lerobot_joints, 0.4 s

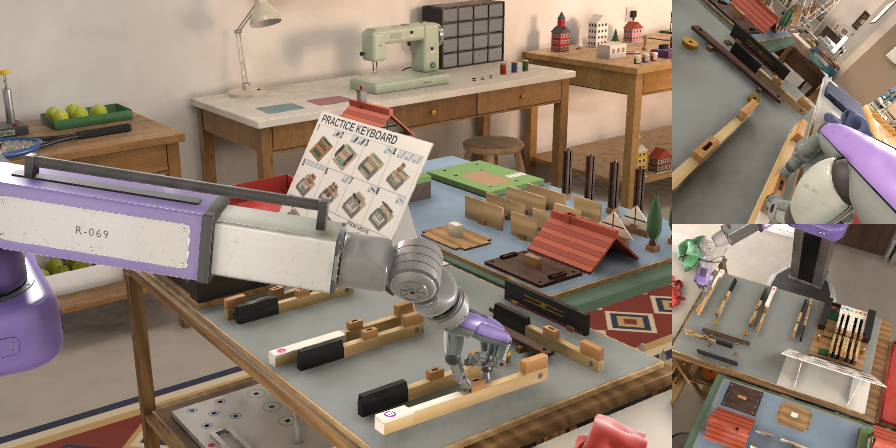R joints 33 81 142 28 -54 -50, 675 -308 67, 0 0 -100, 100 10 0, 2, tips 15 34 122, 15 71 123, 7 33 78, -8 29 71, -16 30 61. Torso joints 687. Base. Camera -21 -1326 714, 41 86 -31, 90 -44 -4
{"j1.pos": 33.0, "j2.pos": 80.9, "j3.pos": 141.5, "j4.pos": 28.0, "j5.pos": -53.6, "j6.pos": -49.9, "grip.pos": 2, "thumb_x.pos": 15.1, "thumb_y.pos": 34.5, "thumb_z.pos": 121.5, "index_x.pos": 14.9, "index_y.pos": 70.7, "index_z.pos": 122.6, "middle_x.pos": 6.8, "middle_y.pos": 32.7, "middle_z.pos": 78.2, "ring_x.pos": -8.2, "ring_y.pos": 29.1, "ring_z.pos": 70.8, "little_x.pos": -16.3, "little_y.pos": 30.2, "little_z.pos": 61.2, "t1.pos": 686.9, "forward.pos": 0.0, "left.pos": 0.0, "turn_left.pos": 0.0}

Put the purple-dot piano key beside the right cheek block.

{"j1.pos": 33.0, "j2.pos": 84.8, "j3.pos": 136.9, "j4.pos": 26.8, "j5.pos": -57.1, "j6.pos": -47.7, "grip.pos": 0, "thumb_x.pos": 16.0, "thumb_y.pos": 45.3, "thumb_z.pos": 117.5, "index_x.pos": 16.5, "index_y.pos": 59.1, "index_z.pos": 120.8, "middle_x.pos": 6.8, "middle_y.pos": 31.4, "middle_z.pos": 73.0, "ring_x.pos": -8.1, "ring_y.pos": 27.8, "ring_z.pos": 65.8, "little_x.pos": -15.5, "little_y.pos": 30.1, "little_z.pos": 59.4, "t1.pos": 686.8, "forward.pos": -0.2, "left.pos": 0.2, "turn_left.pos": 0.0}
